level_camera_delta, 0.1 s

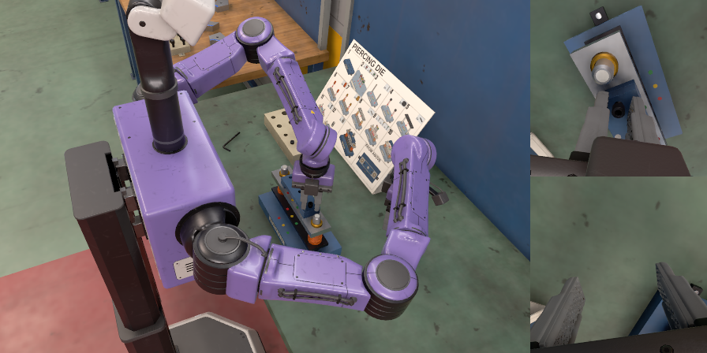R 316 924 767, 0 100 0, -53 0 -85, 72. L 109 910 798, 0 100 0, -98 0 18, 22. Base. Camera 1077, 0 71 70, 100 1 0

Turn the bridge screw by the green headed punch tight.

R500500500 L500500501500421500500 B500500500
